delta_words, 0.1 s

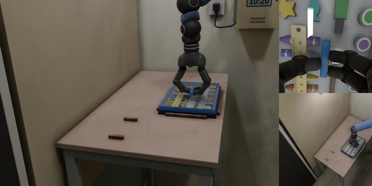R 199 400 1134, 3 100 -1, 95 -3 -30, 8, tips 0 -17 158, 15 13 159, -15 13 160. Base. Camera 437, -2 32 95, 100 5 0

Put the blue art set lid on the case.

R right 0 close 8t500508497i500493497m500493497 B500500500
